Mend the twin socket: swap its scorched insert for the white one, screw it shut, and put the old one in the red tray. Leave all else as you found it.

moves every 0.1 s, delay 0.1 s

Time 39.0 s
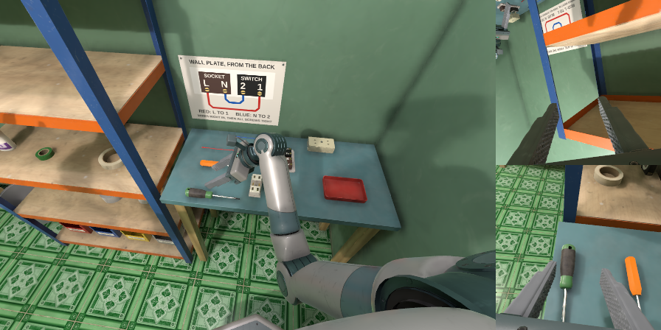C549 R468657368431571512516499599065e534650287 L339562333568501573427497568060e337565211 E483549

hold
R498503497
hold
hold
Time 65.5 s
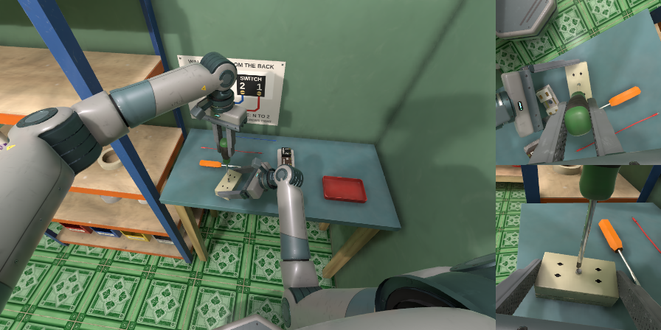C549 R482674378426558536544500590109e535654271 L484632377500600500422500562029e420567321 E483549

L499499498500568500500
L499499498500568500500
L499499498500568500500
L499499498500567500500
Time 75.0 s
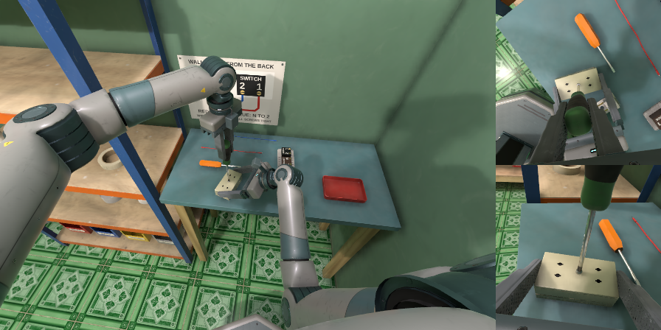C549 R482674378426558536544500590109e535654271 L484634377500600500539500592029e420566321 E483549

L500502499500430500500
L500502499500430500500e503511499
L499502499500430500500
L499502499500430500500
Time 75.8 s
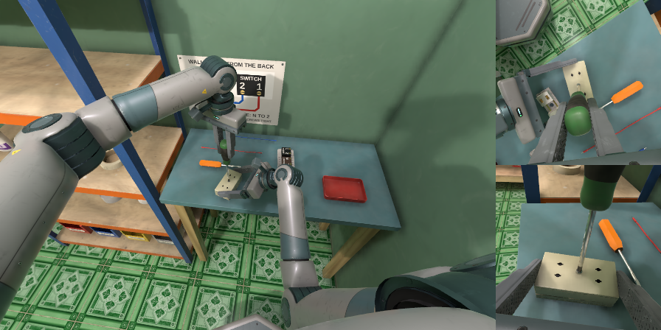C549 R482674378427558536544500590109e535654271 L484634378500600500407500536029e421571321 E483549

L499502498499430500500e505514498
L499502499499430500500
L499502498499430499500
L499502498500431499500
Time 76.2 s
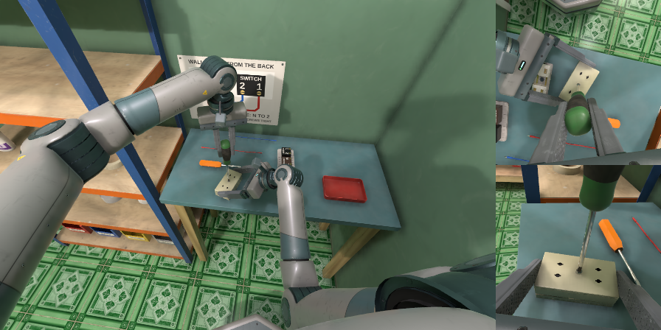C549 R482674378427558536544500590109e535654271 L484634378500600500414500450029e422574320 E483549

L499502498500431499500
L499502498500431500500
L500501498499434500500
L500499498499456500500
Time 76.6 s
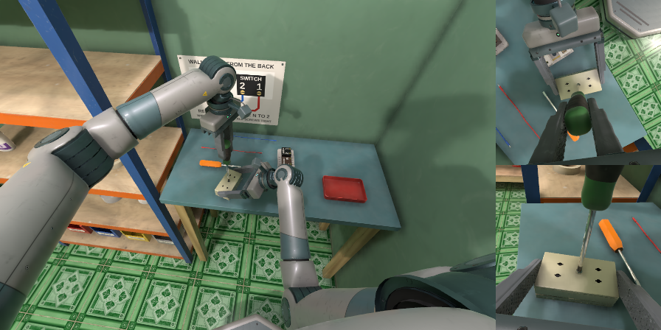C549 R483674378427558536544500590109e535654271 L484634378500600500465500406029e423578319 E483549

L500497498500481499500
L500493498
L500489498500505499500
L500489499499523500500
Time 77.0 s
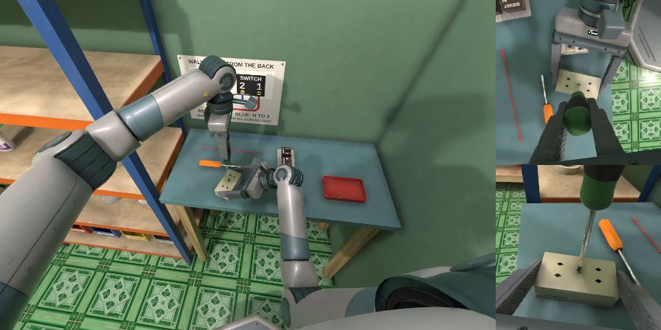C549 R483674378427558536544500590109e535654271 L484633377500600500491500400029e423578319 E483549

L500493499500543500500
L500497499500558500500
L500498499500565500500
L500499499500567500500e501493502
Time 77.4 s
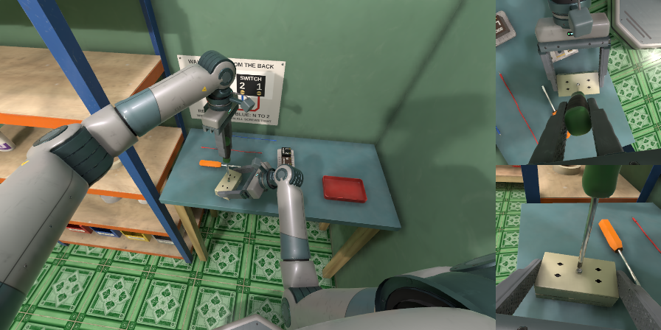C549 R482674378426558536544500590109e535654271 L484631377500600500446500416029e422574320 E483549

L500499499500568500500
L501499499501567500500
L500499499501567499500
L500499498500567499500
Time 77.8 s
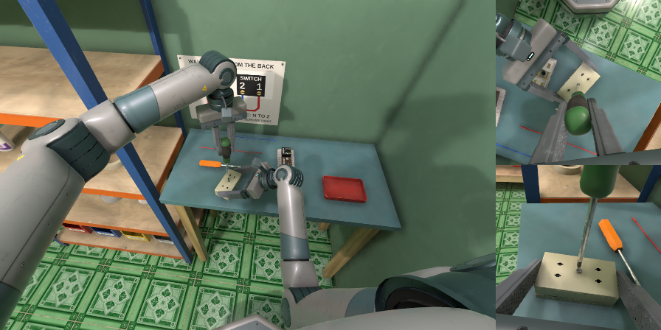C549 R482674378426558536544500590109e535654271 L484631377500600500402500479029e421571320 E483549

L500499498500568500500
L500498498500568500500
L500498499500568500500
L499499498500568500500
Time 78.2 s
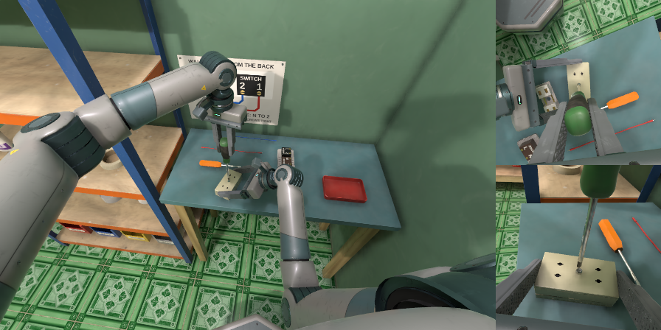C549 R483674378427558536544500590109e535654271 L484631377500600500416500554029e421568321 E483549

L500499498500568500500
L499499498500568500500
L500499498500568500500
L500499499500568500500
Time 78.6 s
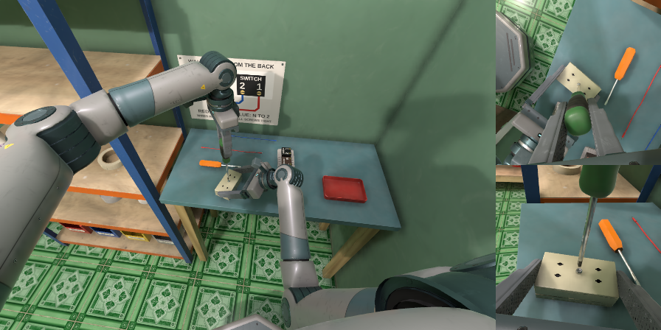C549 R483674378427558536544500590109e535654271 L484631377500600500479500598029e420565321 E483549

L500498499500568500500
L499498499500567500500
L499498498500567500500
L499499498500568500500e500499500
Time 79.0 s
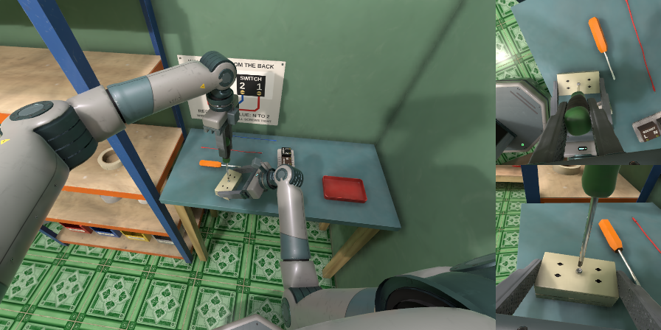C549 R482674378426558536544500590109e535654271 L484631377500600500554500584029e419563321 E483549

L500499499500568500500
L500499499500568500500
L500499499500564500500
L499499499500546500500
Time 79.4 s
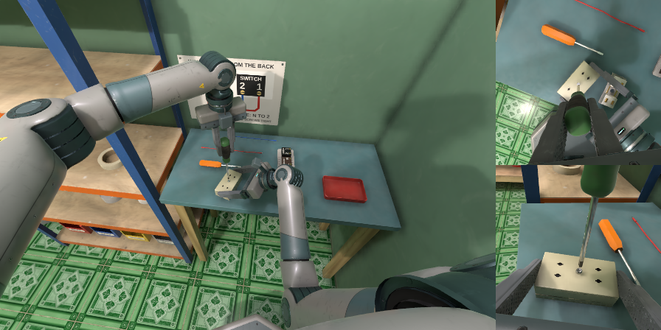C549 R483674378427558536544500590109e535654271 L484631377500600500598500522029e419562321 E483549

L499499499500525500500
hold
hold
hold
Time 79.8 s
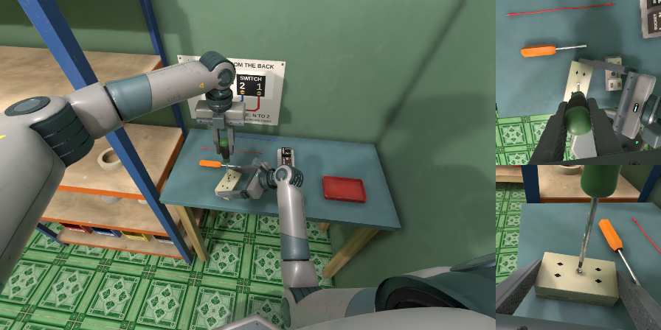C549 R483674378427558536544500590109e535654271 L484631377500600500600500491029e419562321 E483549

hold
L500501498
L500504498
L500507498
L500508499500497500500
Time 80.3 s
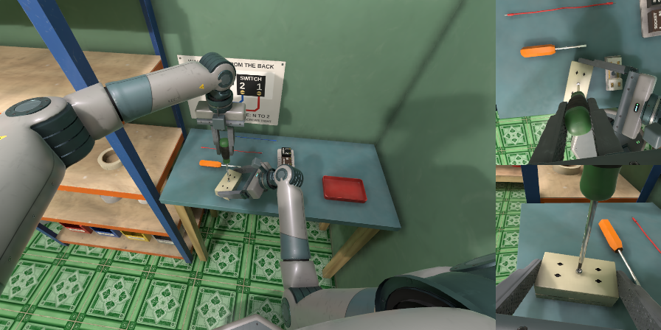C549 R483674378427558536544500590109e535654271 L484633377500600500600500491029e419563321 E483549

L500506499500479500500
L501503498500457500500
L501501498500440500500
L501501498500433500500
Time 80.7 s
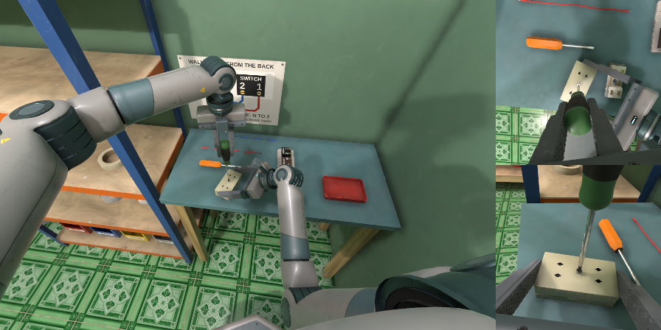C549 R482674378426558536544500590109e535654271 L484634377500600500596500528029e420564321 E483549

L500501499500432500500
L500501499500431500500e503511499
L500501499500431500500
L500501499500430500500
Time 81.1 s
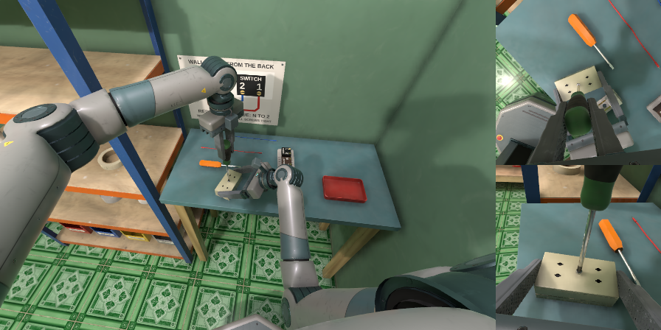C549 R482674378426558536544500590109e535654271 L484634377500600500539500592029e420566321 E483549

L500501499500431500500
L499501499500431500500
L499501499500431500500
L499501499500430499500
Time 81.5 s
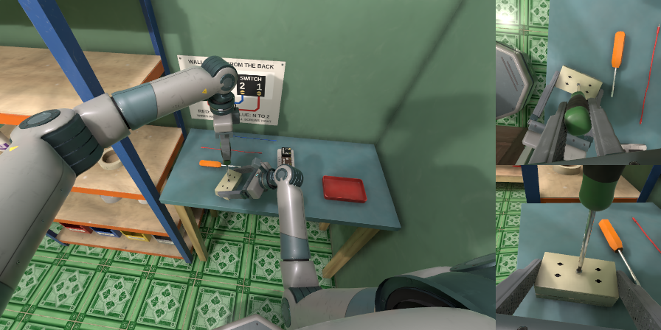C549 R482674378426558536544500590109e535654271 L484634377500600500471500596029e421568321 E483549

L499501499500430500500
L499501499500430500500
L499501499500431500500
L499501498500431499500e503515498
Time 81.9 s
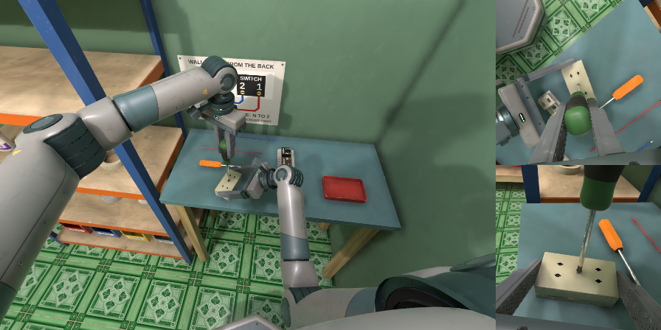C549 R482674378426558536544500590109e535654271 L484634377500600501411499545029e421571321 E483549

L499501498500431499500
L499501498500430499500
L499501499499430499500
L499501499499430499500
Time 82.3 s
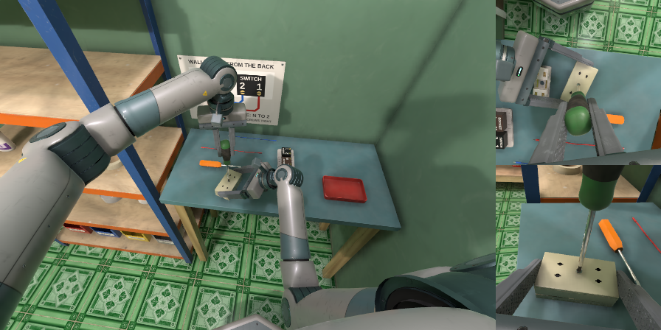C549 R483674378427558536544500590109e535654271 L484634378500600501405500468029e422575320 E483549

L499501498499431499500
L500501498500431500500
L500501498500431500500
L500501498500435499500
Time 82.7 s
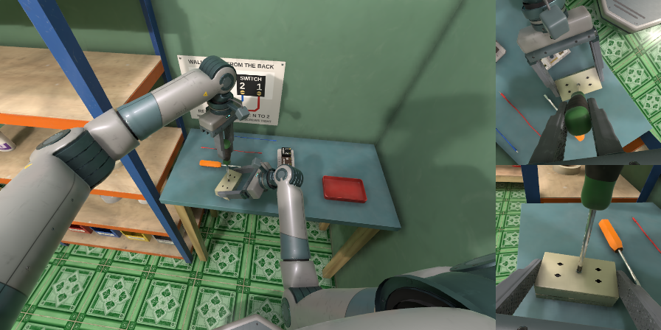C549 R483674378427558536544500590109e535654271 L484634377499600501457500410029e423578319 E483549

L499499498500456499500
L500496498500481499500
L500492499
L500488499499505500500e500488503
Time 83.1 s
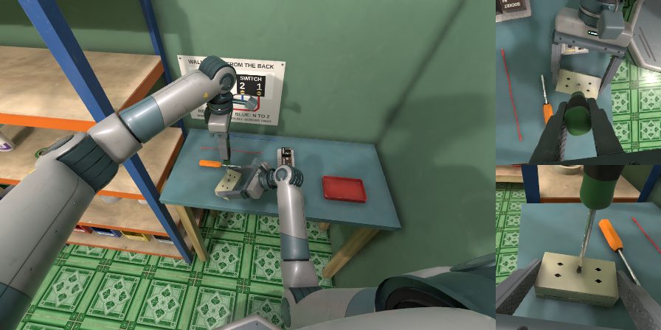C549 R483674378427558536544500590109e535654271 L484633377500600500491500400029e423580319 E483549

L500489499500523500500e496481504
L500493499500543500500
L500497499500559500500
L500499499500565500500
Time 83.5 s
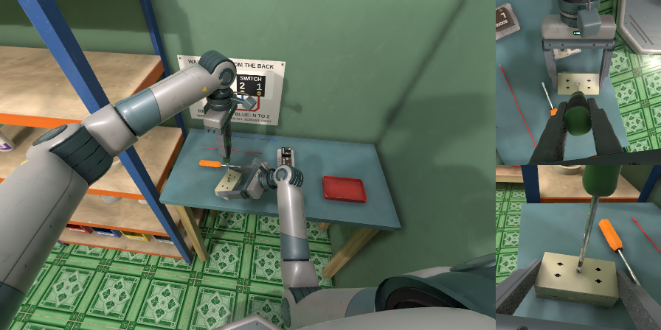C549 R482674378426558536544500590109e535654271 L484631377500600500454500411029e422574320 E483549

L500499499500567500500
L500499499500567500500
L501499498500567500500
L500499499500567500500
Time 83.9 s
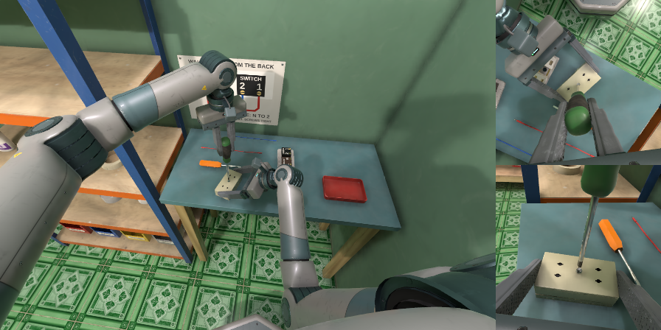C549 R483674378426558536544500590109e535654271 L484631377499600500402500479029e421570321 E483549

L500498499500568500500
L500498499500568500500
L500499498500568500500
L500499498500568499500
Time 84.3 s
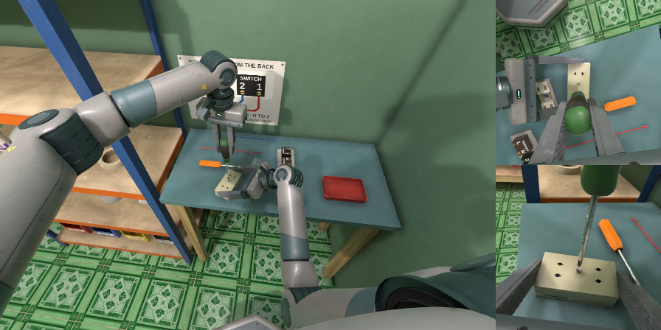C549 R483674378427558536544500590109e535654271 L484631377500600500416500554029e421567321 E483549

L500499498500568500500
L500499498500568500500
L500498498500568500500
L500498498500567500500e501497501
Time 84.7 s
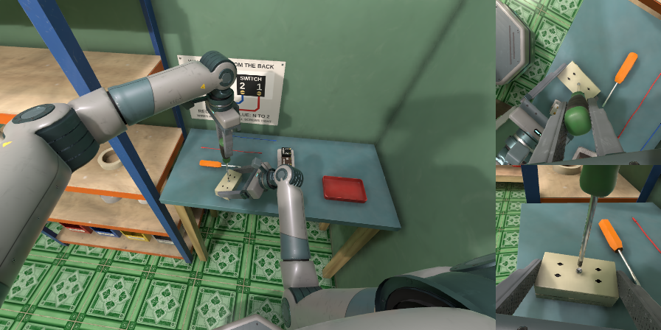C549 R483674378427558536544500590109e535654271 L484631377500600500469500595029e420565321 E483549

L499498498500567500500
L499499498500568500500
L499499499500568500500
L499499499500568500500
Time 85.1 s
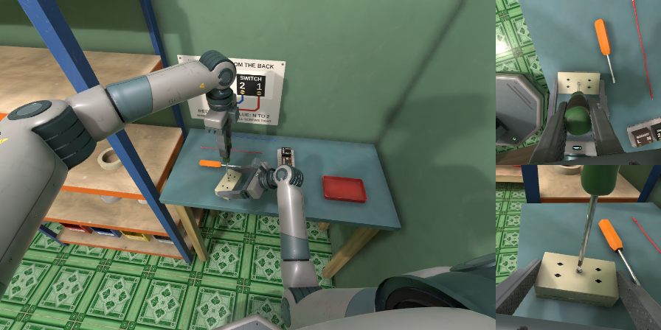C549 R483674378427558536544500590109e535654271 L484631377500600500545500589029e419563321 E483549

L499499499500568501500
L500499498500568501500
L500498498500568500500
L500498499500564500500
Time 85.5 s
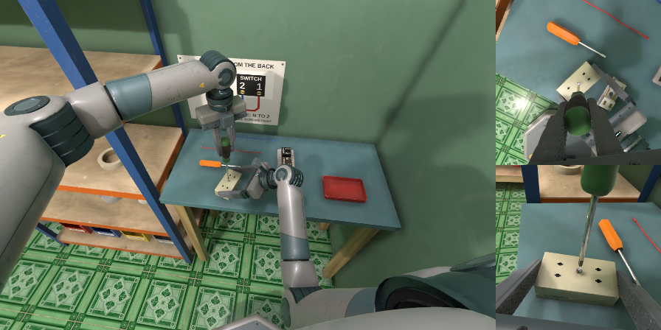C549 R482674378426558536544500590109e535654271 L484631377500600500598500521029e419561321 E483549

L499499499500546500500
L499499499
L500499499500509500500
hold
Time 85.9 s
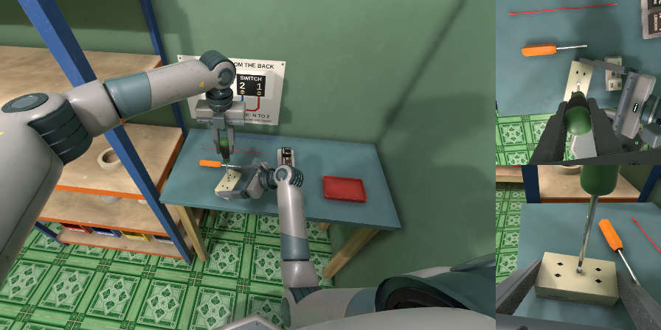C549 R483674378427558536544500590109e535654271 L484631377500600500600500491029e419560321 E483549

hold
hold
L500502499
L500506499
L500509499
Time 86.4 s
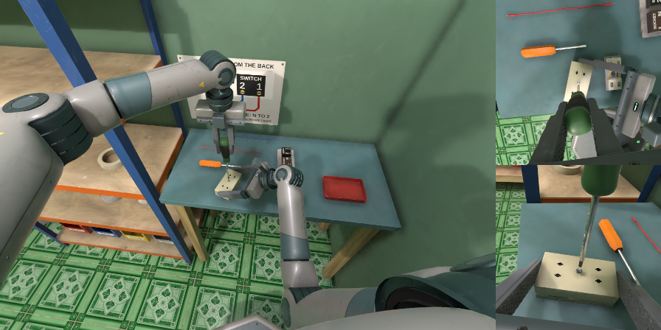C549 R483674378427558536544500590109e535654271 L484632377500600500600500491029e419561321 E483549

L500509499500497500500
L499505499500478500500
L500502498500457500500
L500501498500440500500e501508499
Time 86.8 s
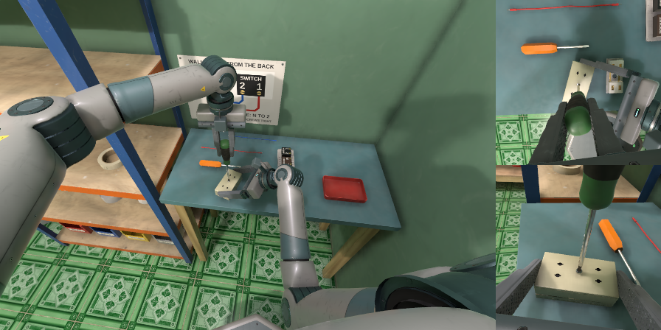C549 R482674378426558536544500590109e535654271 L484634377500600500598500519029e420562322 E483549

L500501498500434500500
L500501499500431499500
L500501499500431500500
L500501499500431500500
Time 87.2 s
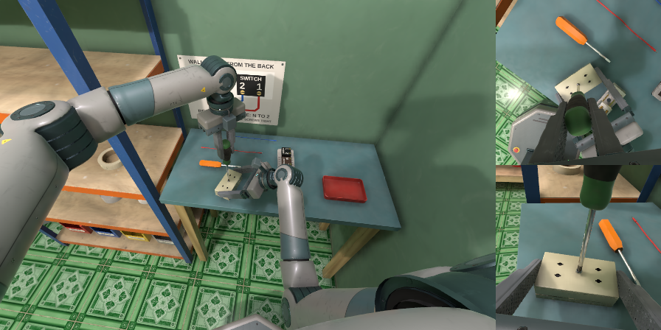C549 R483674378427558536544500590109e535654271 L484634377500600500564500577029e420564321 E483549

L500501499500431500500
L499501499500430500500e502510499
L499501499500430500500
L499501498500430500500
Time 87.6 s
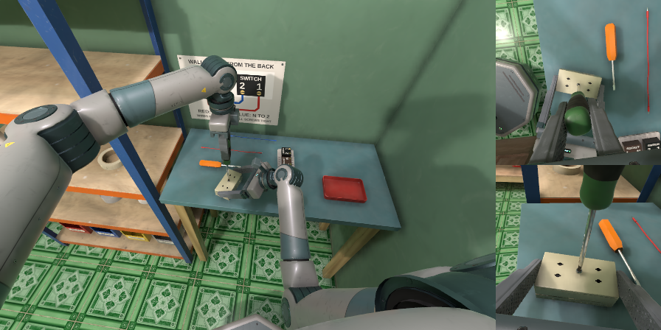C549 R482674378426558536544500590109e535654271 L484634377500600500490500599029e420567321 E483549

L499501498500431500500
L499501498500431500500
L499501499499431499500
L499501499499430499500
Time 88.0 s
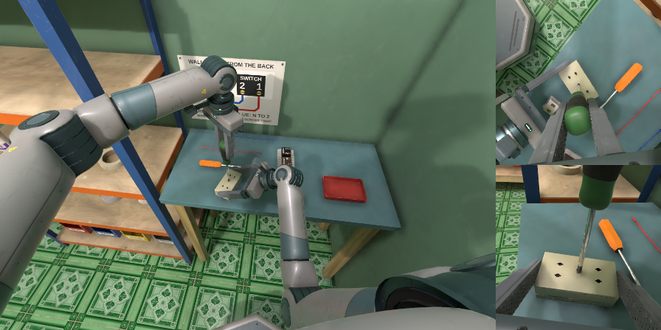C549 R482674378426558536544500590109e535654271 L484634377500600501422499562029e420569321 E483549

L499501499499430500500e506512499
L500501498500431500500
L500501498500431500500
L499501498500431499500
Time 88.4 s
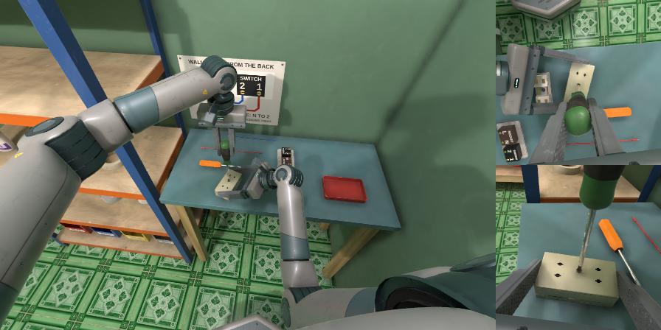C549 R482674378426558536544500590109e535654271 L484634377499600501403499478029e421572320 E483549

L499501498499430499500
L499501498499430499500
L499501498499430499500
L500501498500431499500
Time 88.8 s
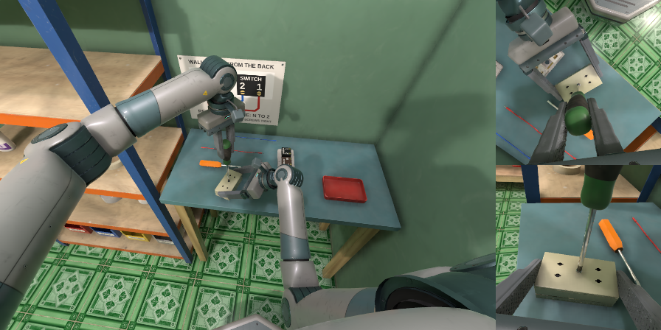C549 R483674378427558536544500590109e535654271 L484634377499600500440500420029e422575320 E483549

L500501498500435499500
L500499498500457499500
L500496499500481499500
L500492499
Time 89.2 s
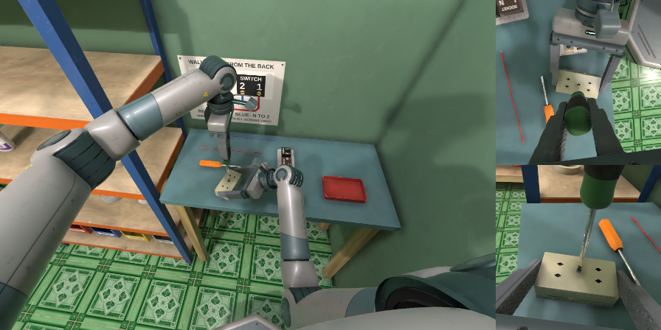C549 R483674378427558536544500590109e535654271 L484634377500600501491500400029e423578319 E483549

L500488499500505499500
L500490498500523500500
L500494499500543500500
L500497499500559500500e500492502
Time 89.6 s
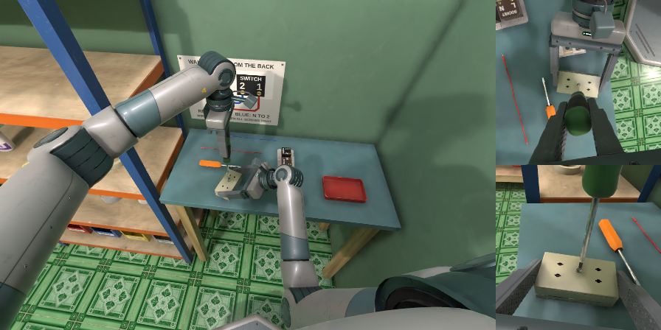C549 R483674378426558536544500590109e535654271 L484631377500600500470500405029e422575320 E483549

L500498499500565500500
L500499499500567500500
L500499499500567500500
L500498499500567500500
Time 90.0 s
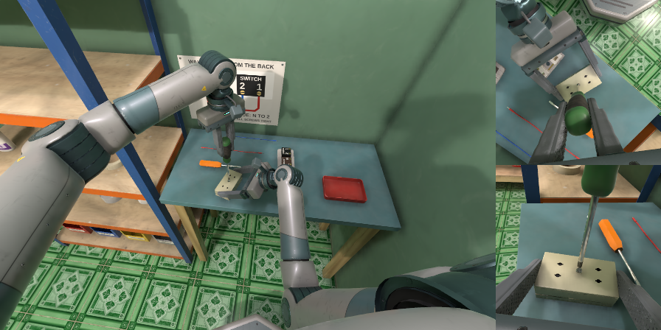C549 R483674378427558536544500590109e535654271 L484631377500600500413500451029e422572320 E483549

L500498498500568500500
L500499498501568500500
L500499498501568500500
L500499499500568500500
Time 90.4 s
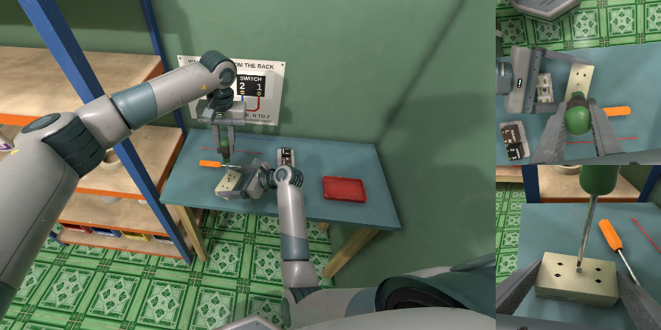C549 R483674378427558536544500590109e535654271 L484631377500600501407500537029e421569321 E483549

L500499498500568500500
L500498498500567500500
L500498498500567500500
L499499498500568500500e502497502
